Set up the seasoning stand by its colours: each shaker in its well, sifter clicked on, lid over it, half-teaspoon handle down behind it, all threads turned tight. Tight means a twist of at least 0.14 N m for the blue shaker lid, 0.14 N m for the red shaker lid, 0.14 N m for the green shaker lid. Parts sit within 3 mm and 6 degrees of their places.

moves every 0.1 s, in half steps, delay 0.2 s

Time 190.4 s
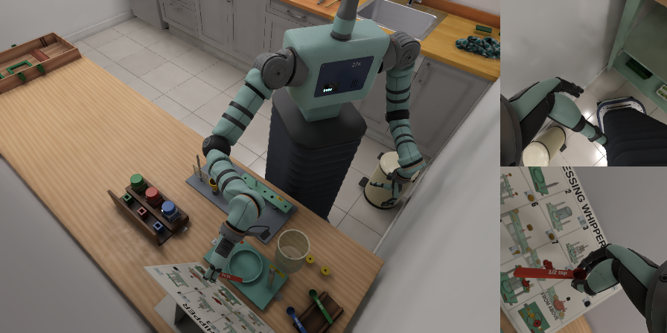C552 R485704319468594489461476411017t513525604i518556605m503554604e482685412 L642757416445577533447437557081t513510603i518411604m503410605e666716489

R410490563498474524500
R411492567498472524500
R415494571498472524500
R419496577496474524500
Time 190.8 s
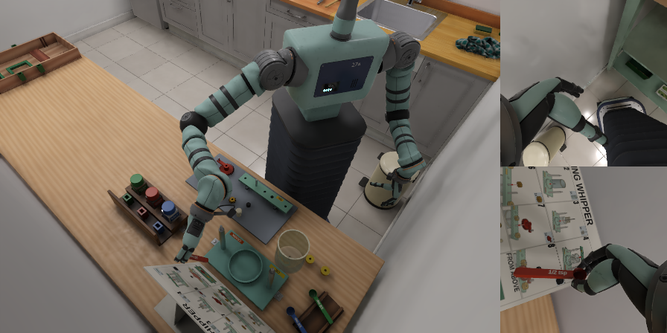C552 R464702330454587481485471406017t513525604i518556605m503554604e463676431 L641757416445577533447437557081t513510603i518411604m503410605e666716489

R423500579494474524500
R425502583492474524500
R427504587492474522500
R429506591490474522500t502510497m501497499
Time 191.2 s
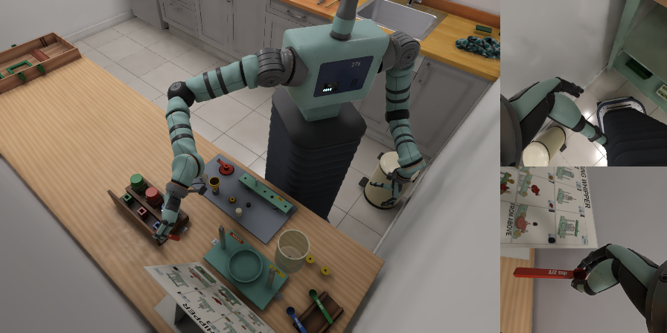C552 R446701346445576467511467406017t513525604i518556605m503554604e453664454 L641757416445577533447437557081t513510603i518411604m503410605e666716489

R431510593488474522500
R433514593488474522500
R439520592488474520500
R445526590486474520500
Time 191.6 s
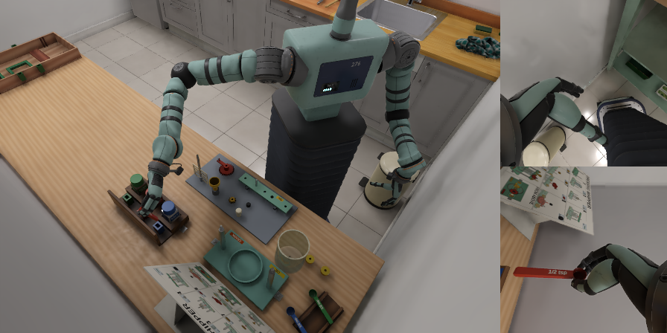C552 R430702365441563450536464414017t513525604i518556605m504554604e454663477 L641757417445577533447437557081t513510603i518411604m503410605e666716489

R455532578484474518500
R468542560484476516500
R482542536486478512500
R494536516490482510500
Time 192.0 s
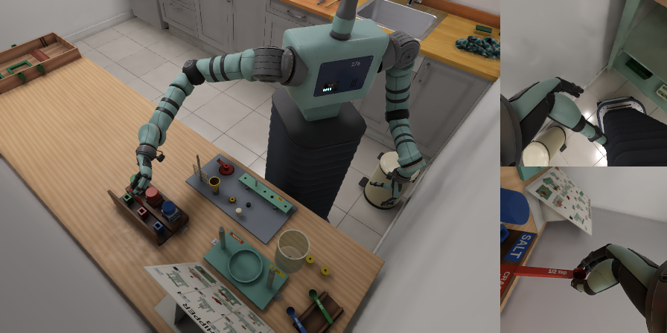C552 R418707383445548432558463427017t513525604i518556605m504554604e461671490 L641757417445577533447437557081t513510603i518411604m503410605e666716489

R502524504494490506500
R504512498496496502500
R502502500498498502500
R502498500
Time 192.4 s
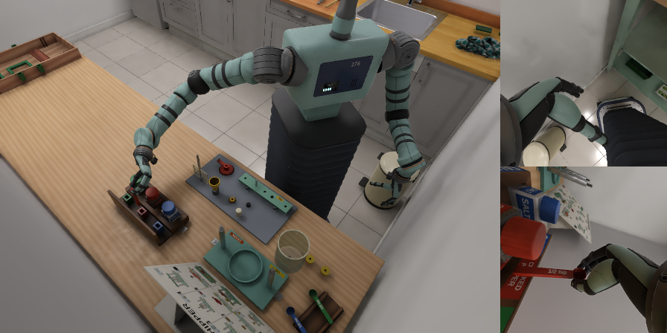C552 R415716388451538422569463438017t513525604i518556605m504554604e464679487 L641757417445577533447437557081t513510603i518411604m503410605e666716489

hold
hold
hold
hold
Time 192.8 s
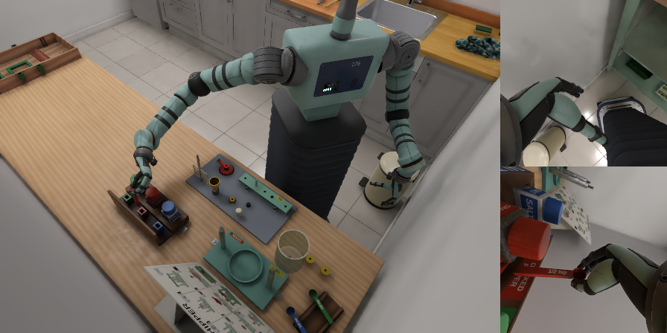C552 R415716388451537421570463439017t513525604i518556605m504554604e464680486 L641757417445577533447437557081t513510603i518411604m503410605e666716489

R504496500
R506496498
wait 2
Ri499491498
Ri499493498
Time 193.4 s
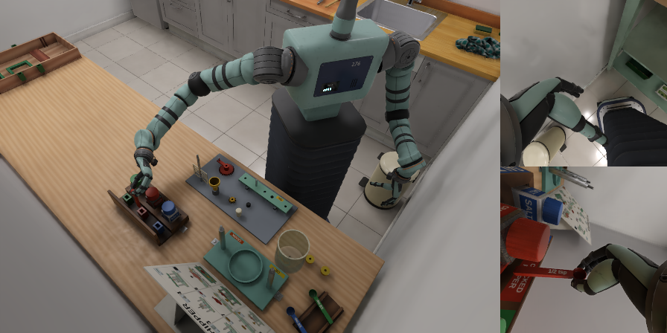C552 R415716388451537421570463439017t513525604i518556605m504554604e464680487 L641757417445577533447437557081t513510603i518411604m503410605e666716489

hold
hold
hold
hold
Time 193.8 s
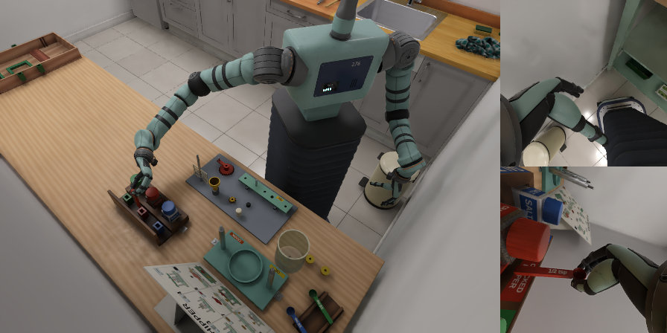C552 R415716388451537421570463439017t513525604i518556605m504554604e464680487 L641757417445577533447437557081t513510603i518411604m503410605e666716489

Rt500510497
hold
hold
hold
R500502500498498496500
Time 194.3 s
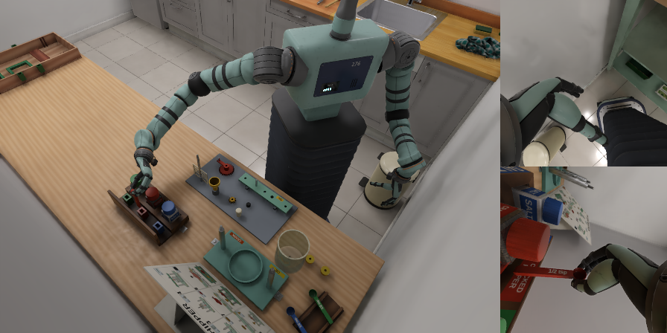C552 R415716388451537421570463439017t513525604i518556605m504554604e464680487 L641757417445577533447437557081t513510603i518411604m503410605e666716489

R498510498496498490500
R498512496494498488500
R498512496494498490500
R500510498496498494500
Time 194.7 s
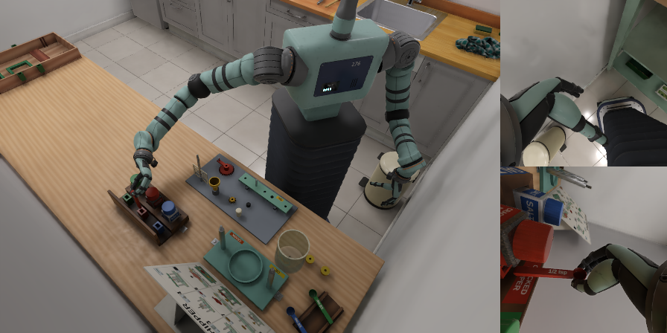C552 R415718388454538420569458441017t513525604i518556605m504554604e464681485 L641757417445577533447437557081t513510603i518411604m503410605e666716489

R502508500
R502508500
R502508500
hold
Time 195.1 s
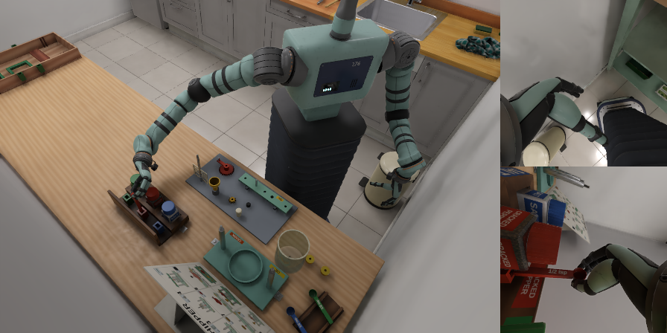C552 R414721387456537418568454443017t513525604i518556605m504554604e464683482 L641757417445577533447437557081t513510603i518411604m503410605e666716489

hold
hold
R502506500
R502516500
R502522500
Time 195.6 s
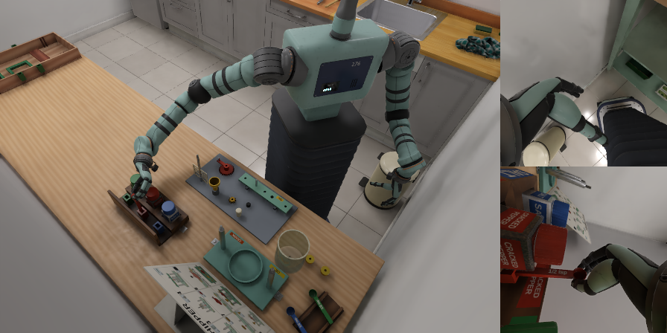C552 R414722387456537418568454443017t513525604i518556605m504554604e464684481 L641757417445577533447437557081t513510603i518411604m503410605e666716489

R504524500
R504522500
R502516500
R502508502
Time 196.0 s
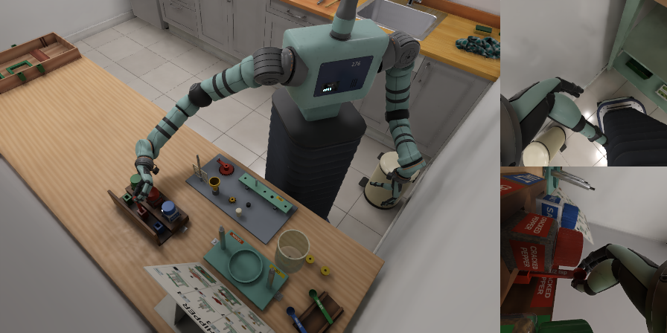C552 R414727387456537418568454443017t513525604i518556605m504554604e465687478 L641757417445577533447437557081t513510603i518411604m503410605e666716489

R502502500
R502500500
hold
hold
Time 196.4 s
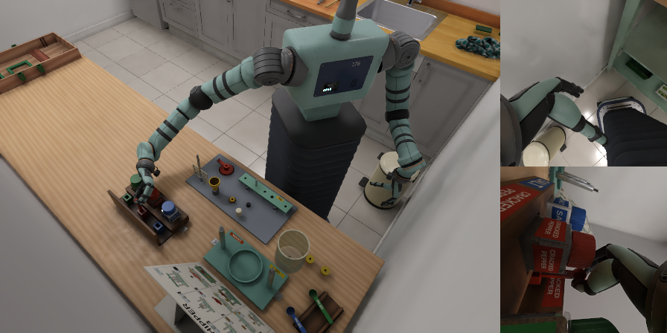C552 R414730387456537418568454443017t513525604i518556605m504554604e466688476 L641757417445577533447437557081t513510603i518411604m503410605e666716489

hold
Rt501505499i500496499m500498500
Rt501500500i500499500m500499500
Rt500499500i500501500m500501500
R502498500502500500500t500498500i500502500m500502500
Rt500498500i500502500m500503500
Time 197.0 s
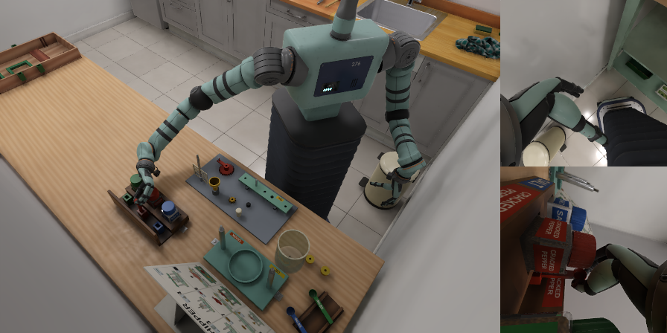C552 R414730388456537418568454443019t513525604i518557605m504554605e466688476 L641757417445577533447437557081t513510603i518411604m503410605e666716489

R502494500502498498500t500497500i500503500m500503500
R504486502t500490500i500508500m500509500
R508478506500500500500t500488500i500510500m500511500
R510464512i500507500
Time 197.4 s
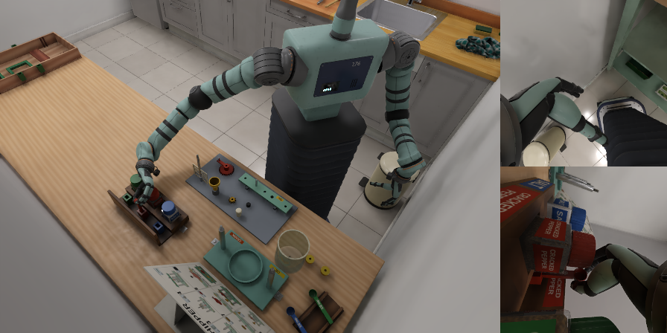C552 R414730388457539419568454442024t512522604i518560605m504558605e465687476 L641757417445577533447437557081t513510603i518411604m503410605e666716489

R514450516t500494500
R524434514504504498500m500502500
R536420506508510494500
R554414490510516490500
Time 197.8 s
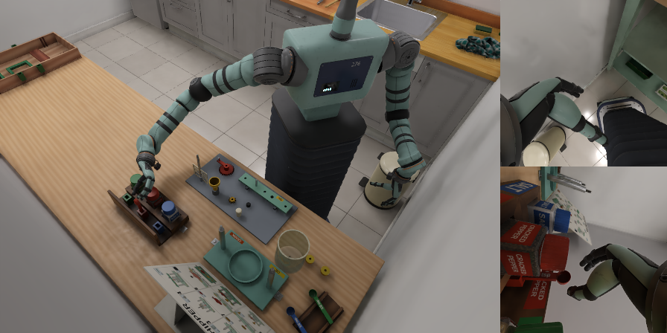C552 R417722390456540419567454441044t512511604i518568605m504568605e465684483 L641757417445577533447437557081t513510603i518411604m503410605e666716489

R572416475512520486500t500499500
R584428459514524484500
R588444447514526484500
R590456439514526482500
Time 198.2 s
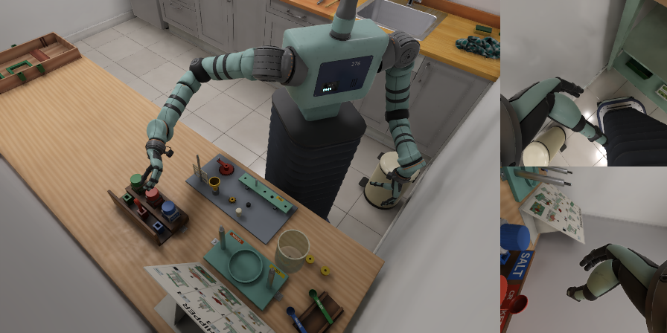C552 R429705388450551430554455429045t512510604i518568605m504568605e465672497 L641757417445577533447437557081t513510603i518411604m503410605e666716489

R592464435514524482500
R592472435514524480500e469496424
R590476435514526480500e473512406
R590480435512526480500e483528388
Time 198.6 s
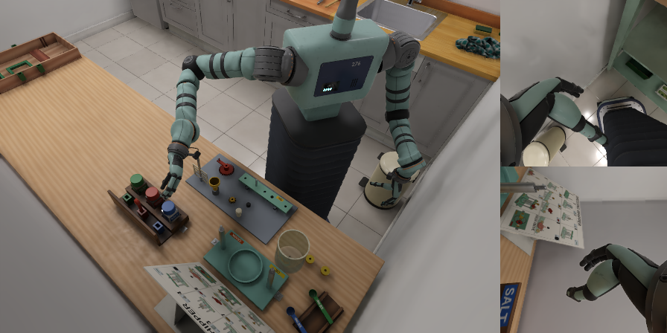C552 R449697375447566447532457415046t512510604i518568605m504568605e460667492 L641757417445577533447437557081t513510603i518411604m503410605e666716489

R590486435510526478500e493536376
R589488433510526478500e509542364
R589490433510526478500e527550358
R588492435508526478500e547554360
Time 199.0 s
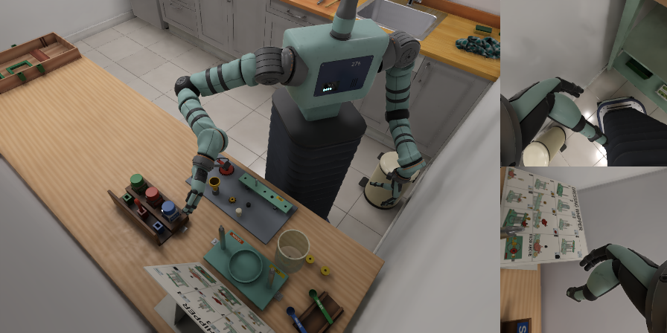C552 R469694360450578463507462408046t512510604i518568605m504568605e456672468 L641757417445577533447437557081t513510603i518411604m503410605e666716489

R588494435506526478500e567558367
R589496433504526478500e585556375
R589500433502526476500e597550387
R588502435502526476500e605540399
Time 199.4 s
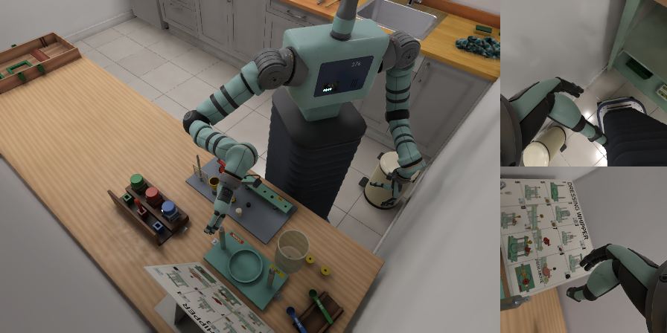C552 R488695346458588478482468407046t512510604i518568605m504568605e466684438 L641757416445577533447437557081t513510603i518411604m503410605e666716489

R588506437500524476500e609528411
R588512437498524476500e605516425
R586516439496526476500e600504435
R584522439496526476500e592494445
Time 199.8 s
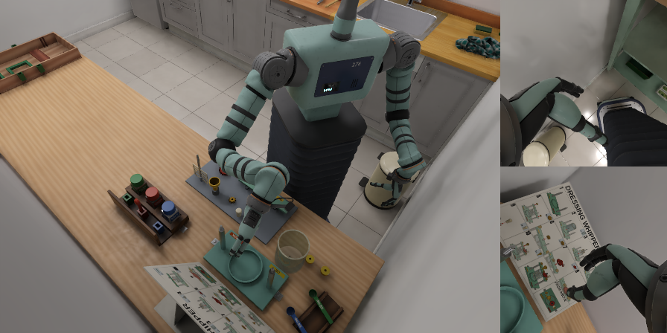C552 R508697331472595486459475412046t512510604i518568605m504568605e488693415 L642757416445577533447437557081t513510603i518411604m503410605e666716489

R582530441494526476500
R578540443492526476500
R572548447492526476500
R564562454490526476500
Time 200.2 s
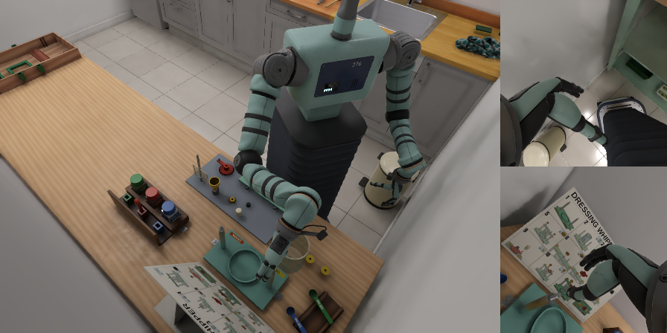C552 R527704317487598488438483423046t512510604i518568605m504568605e510692401 L642757416445577533447437557081t513510603i518411604m503410605e666716489

R554576462488524476500
R536588476488524478500
R518594492488526478500e520504502
R502588504486526478500
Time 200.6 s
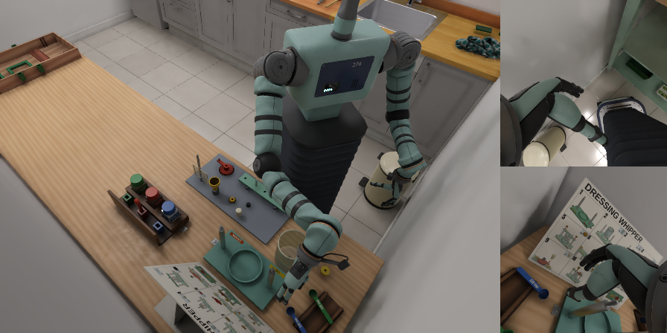C552 R542719307501599484422490438046t512510604i518568605m504568605e525688396 L642757416445577533447437557081t513510603i518411604m503410605e666716489

R492572512486524480500
R490554514490518484500
R492538512492512490500
R496520506494508494500
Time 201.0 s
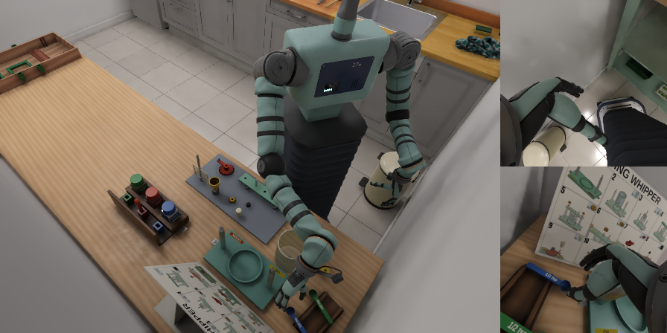C552 R543737307512596474411498454046t512510604i518568605m504568605e528691398 L642757416445577533447437557081t513510603i518411604m503410605e666716489

R496508504
hold
hold
hold
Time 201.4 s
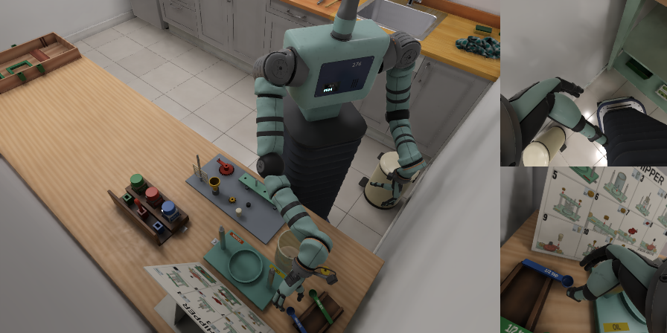C552 R542741308514594470409500458046t512510604i518568605m504568605e528693399 L642757416445577533447437557081t513510603i518411604m503410605e666716489

hold
hold
R498496506
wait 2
R498496502
hold
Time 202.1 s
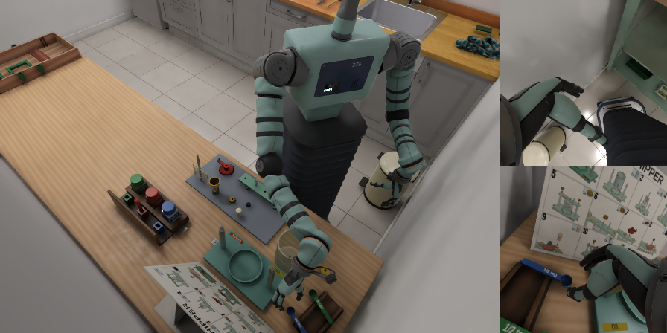C552 R542741308514594470409500458046t512510604i518568605m504568605e527694400 L642757416445577533447437557081t513510603i518411604m503410605e666716489

R500498502t500502500i500498500m500499500
R502506496500502500500i500499500m500500501
R504516490t501507500i500496500m500498500
R506526488t500504500m500497500
R506532490498502500500t500503500i500498500m500498500
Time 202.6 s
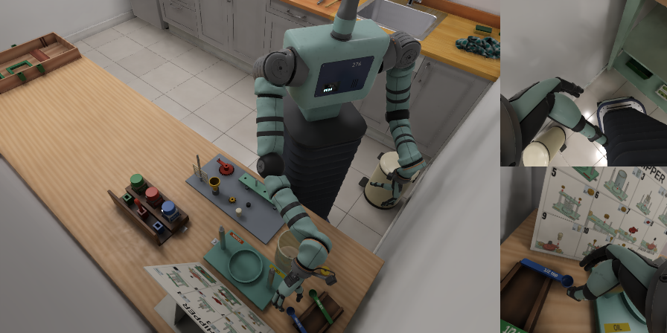C552 R542742307514594470409500459044t512511604i518567605m504568605e528693399 L642757416445577533447437557081t513510603i518411604m503410605e666716489

R504528494t500500501
R502522498t500502500i500499500
R500514500t500507499i500495499m500498499
R500504502t500500499i500499500m500498500
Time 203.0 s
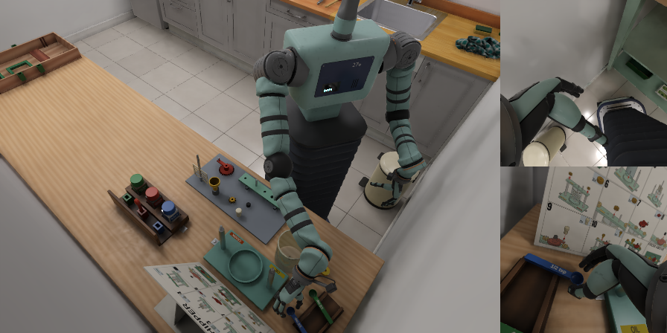C552 R543749305513594469408500460038t513515605i518564605m504566605e533689396 L642757416445577533447437557081t513510603i518411604m503410605e666716489

R500500504t500498500i500501500
hold
hold
hold
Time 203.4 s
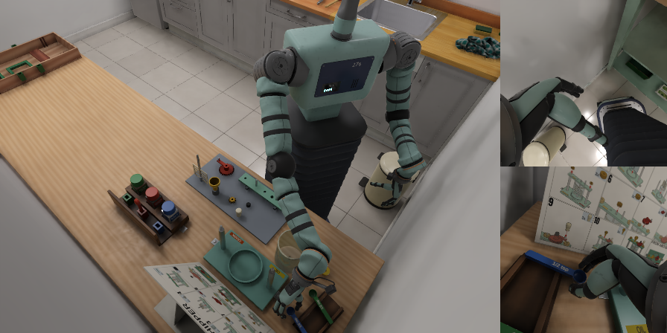C552 R543751305513594469408500460035t513516604i518563605m504564605e535687395 L642757416445577533447437557081t513510603i518411604m503410605e666716489

Rt500504500i500496500m500495500
Rt500510500i500490500m500490500
Rt500511500i500489500m500489500
Rt500503500i500499500m500499500
Ri500500501m500499500
Rt500501500i500499500m500499500
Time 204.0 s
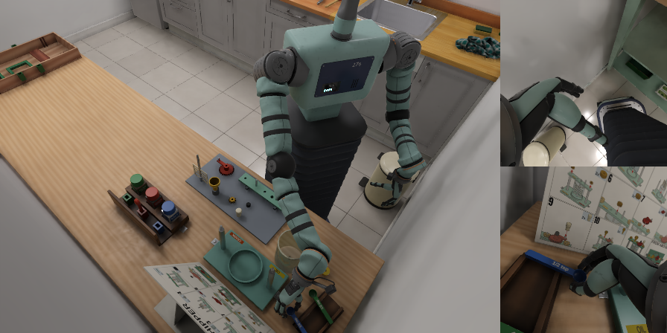C552 R543751305513594469408500460022t513522604i518557605m504556606e535687395 L642757416445577533447437557081t513510603i518411604m503410605e666716489

Rt501506499i500494499m500495499
Rt501511497i500492497m500495498
Rt501512496i500492497m500495498
Rt501512497
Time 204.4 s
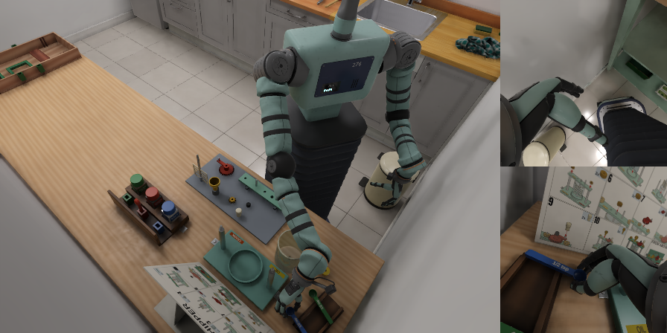C552 R543752305513594469408500460020t513522605i518556605m504554605e535687395 L642757416445577533447437557081t513510603i518411604m503410605e666716489

R500492502
R500484502
R498474502502498500500
R498458502506492504500
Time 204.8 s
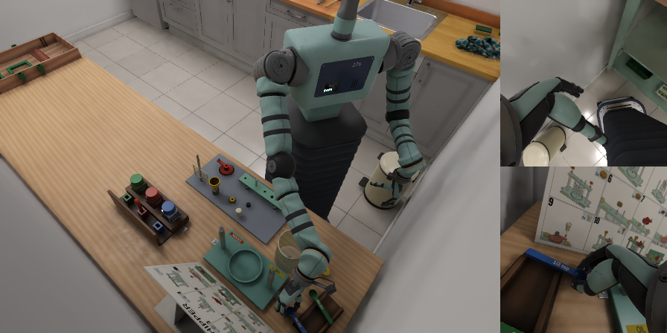C552 R543751305513594469408500460017t513524604i518554605m504553605e535687395 L642757416445577533447437557081t513510603i518411604m503410605e666716489

R498442502510486506500
R496424502514480510500
R496410504516476514500e474490492
R490398506516472516500
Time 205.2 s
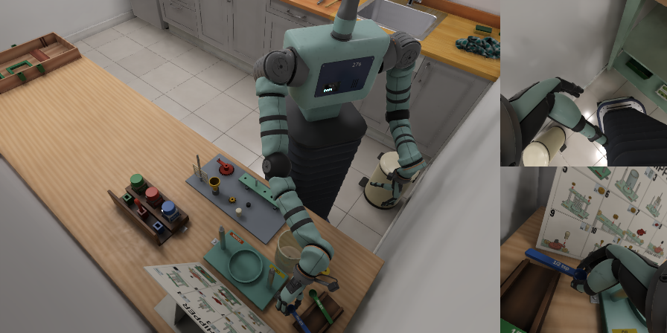C552 R543743305513596474411500455017t513524604i518554605m504553605e531689396 L642757416445577533447437557081t513510603i518411604m503410605e666716489

R484394510518472518500
R476394516518472518500
R466398522516472518500
R456406528514470520500
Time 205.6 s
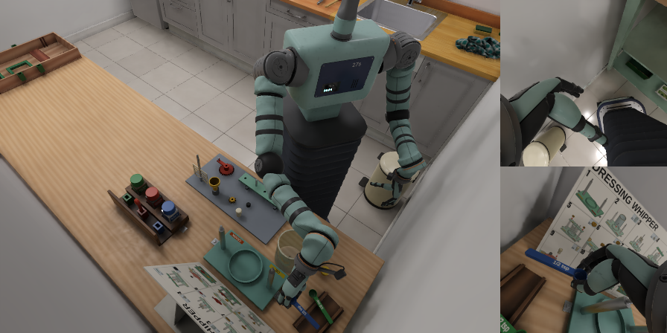C552 R541722306505599488422496437017t513524604i518554605m504553605e526687394 L642757416445577533447437557081t513510603i518411604m503410605e666716489

R444414534514470522500e458494502
R436424542514472522500e452496506
R430432545512472524500
R424442547510472524500
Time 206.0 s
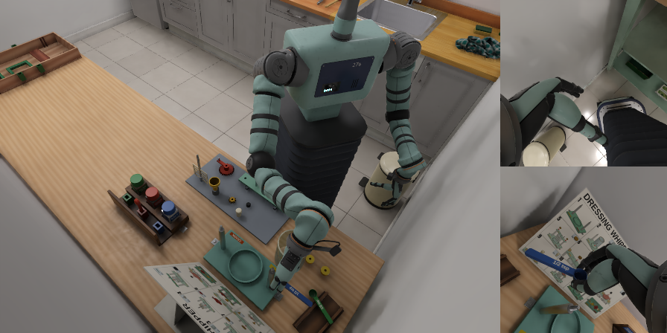C552 R531702312491600499439494421017t513524604i518554605m504553605e518686394 L642757416445577533447437557081t513510603i518411604m503410605e666716489

R420450551510472524500
R418458553508472524500
R416466555506472524500e416500539
R414472557506472524500e408494549
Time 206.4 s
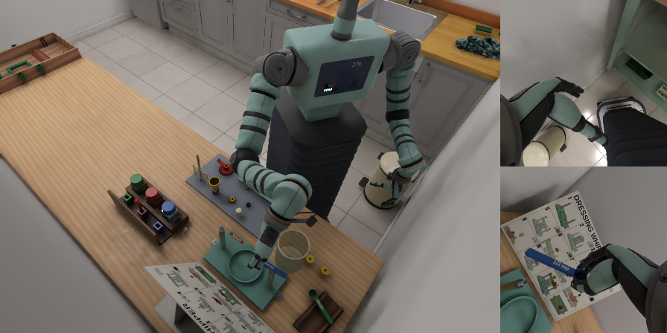C552 R514689322473596502459491409017t513524604i518554605m504553605e505687399 L642757416445577533447437557081t513510603i518411604m503410605e666716489

R412476557506472524500e404488561
R410482559502472526500
R412488559500474526500
R412492559500474524500
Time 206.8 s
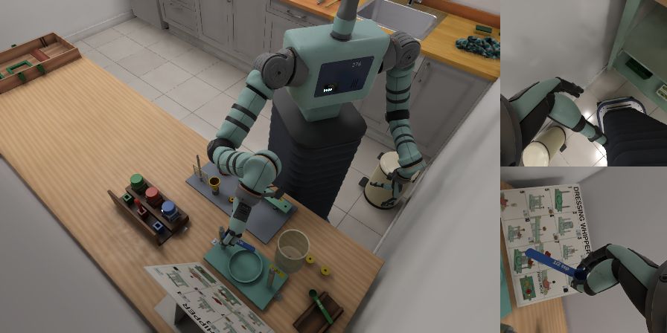C552 R495683334456590497482489402017t513524604i518554605m504553605e486686410 L642757416445577533447437557081t513510603i518411604m503410605e666716489

R412496559500472524500
R412500561498472524500
R412506561496472524500
R414514559494472524500
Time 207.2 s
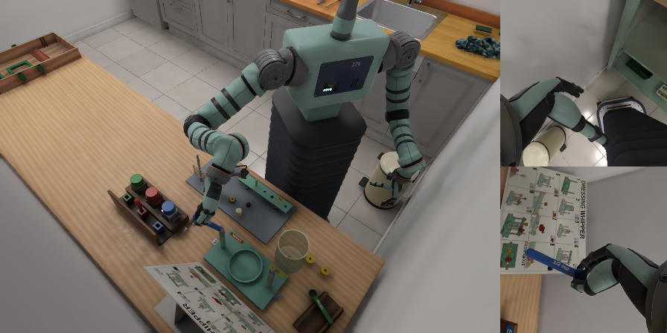C552 R474681347442580486506487401017t513524604i518554605m504553605e466681433 L641757416445577533447437557081t513510603i518411604m503410605e666716489

R414520559492472524500
R414528559490472524500
R418540557490470524500
R424552551488470524500
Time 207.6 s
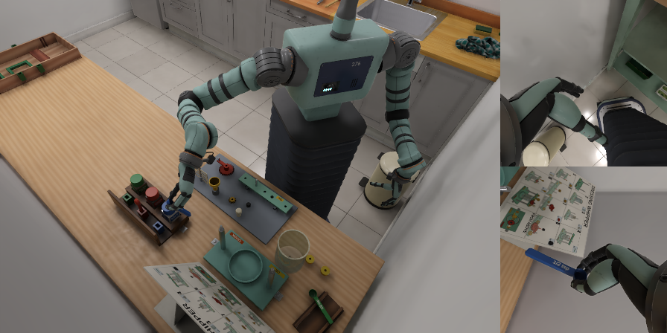C552 R455684359434568468530485406017t513524604i518554605m504553605e459680461 L641757416445577533447437557081t513510603i518411604m503410605e666716489

R434564546486472522500
R452578534484472522500
R468582524484472520500
R482576514484472518500
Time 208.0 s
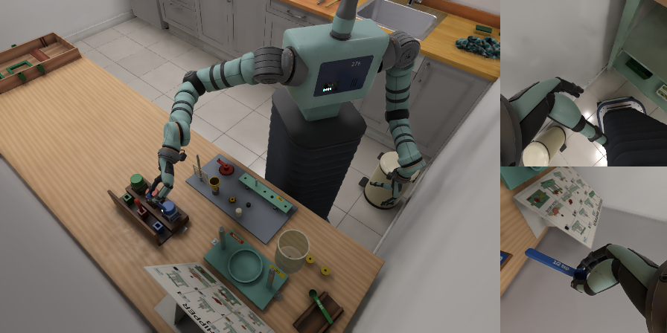C552 R437696370432553448552485416017t513524604i518554605m504553605e460675484 L641757417445577533447437557081t513510603i518411604m503410605e666716489

R494562508486476516500
R502546504488480512500
R504530502492486506500
R504514500496492502500
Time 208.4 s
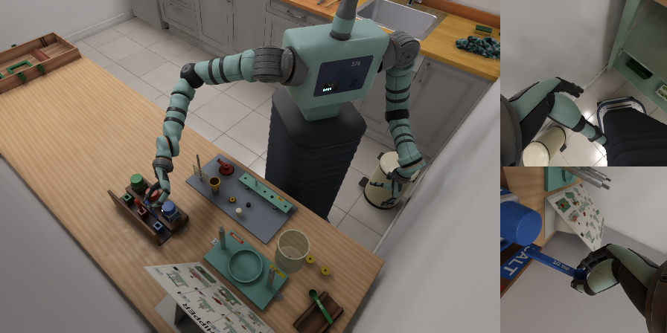C552 R432712373438536430570485430017t513524604i518554605m504553605e459670485 L641757417445577533447437557081t513510603i518411604m503410605e666716489

R502502498
hold
R502498500500500500500
hold
